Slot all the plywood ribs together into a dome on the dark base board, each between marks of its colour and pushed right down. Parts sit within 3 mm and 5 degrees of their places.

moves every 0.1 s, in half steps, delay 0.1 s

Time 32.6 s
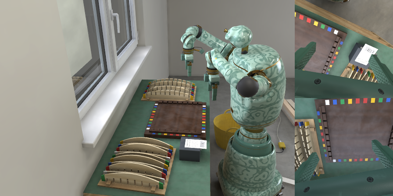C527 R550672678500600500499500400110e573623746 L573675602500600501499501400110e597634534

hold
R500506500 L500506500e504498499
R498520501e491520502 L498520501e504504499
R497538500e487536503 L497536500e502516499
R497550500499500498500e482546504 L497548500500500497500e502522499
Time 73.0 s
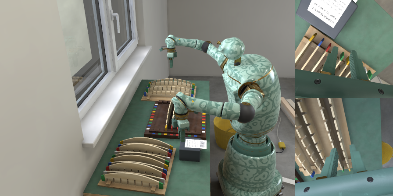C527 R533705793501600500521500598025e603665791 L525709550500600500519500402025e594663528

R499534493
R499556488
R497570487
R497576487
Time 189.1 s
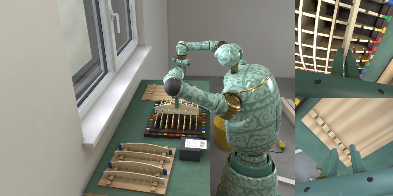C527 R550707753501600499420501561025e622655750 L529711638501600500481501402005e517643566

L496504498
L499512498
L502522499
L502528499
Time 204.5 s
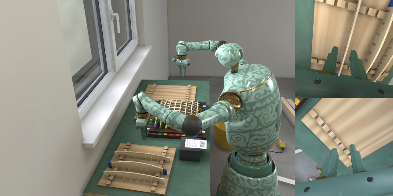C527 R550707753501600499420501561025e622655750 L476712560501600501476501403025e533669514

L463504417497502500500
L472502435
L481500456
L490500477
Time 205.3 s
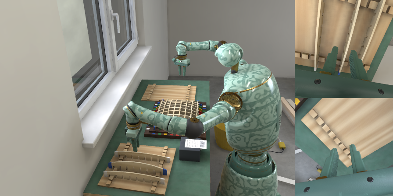C527 R550707753501600499420501561025e622655750 L467712540501600500475500403025e534670513

L497540490
L495564484
L494576482
L497574487500502503500
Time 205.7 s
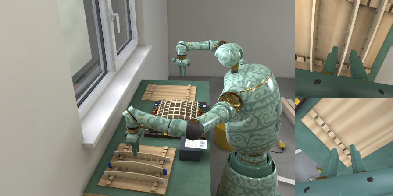C527 R550707753501600499420501561025e622655750 L466718539501600500475500403025e534673513

L499564493
L500546497
L502530499
L502514499
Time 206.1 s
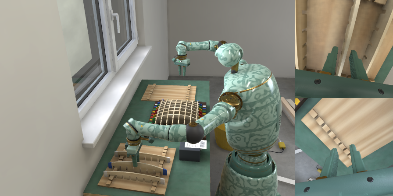C527 R550707753501600499420501561025e622655750 L465734537500600500475500403025e534676512

hold
hold
L500498500500500500475
hold
hold
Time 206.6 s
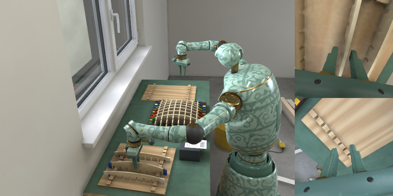C527 R550707753501600499420501561025e622655750 L465736536500600500475500403025e534676512

L503500500
hold
hold
hold
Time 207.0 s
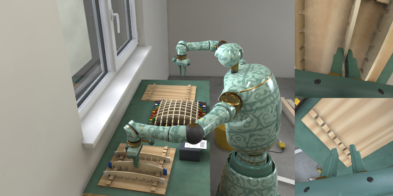C527 R550707753501600499420501561025e622655750 L465737537500600500475500403005e534677512

hold
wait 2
L500476500
L501450502
L505422506e503480498
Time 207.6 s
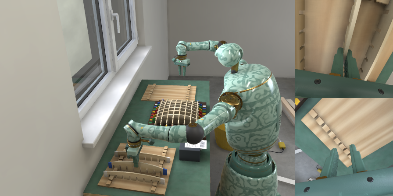C527 R550707753501600499420501561025e622655750 L465735536500600500475500403005e534676512

L512408519e500472500
L527416545
L544436570
L556460585502498499500
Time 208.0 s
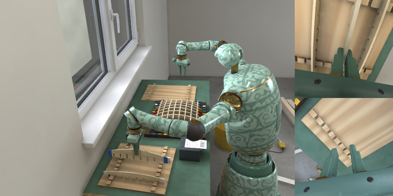C527 R550707753501600499420501561025e622655750 L468718541499600500475500403005e535672512

L562480593
L564492595502498499500
L563496598
L565498599502498499500
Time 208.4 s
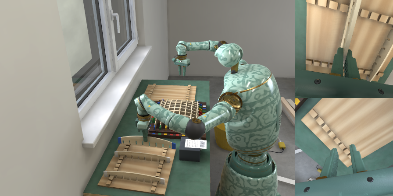C527 R550707753501600499420501561025e622655750 L479713557499600500475500403005e535670512

L563500598e477478526
L565500596502498499500e473472534
L565498596e472470542
L565500596502498499500e468468550
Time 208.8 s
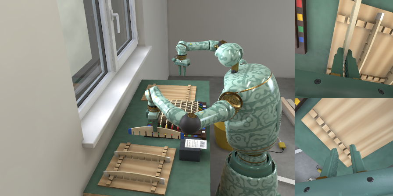C527 R550707753501600499420501561025e622654750 L492712578499600499477499403005e530666517

L563500598503498498500
L563498598503498498500
L566498598502498499500
L566500598502498499500
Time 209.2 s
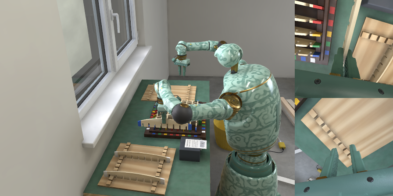C527 R550707754501600499420501561025e622655750 L506713598500600500478500402005e523659529

L563502598502498499500
L558506587
L551510575
L537516555
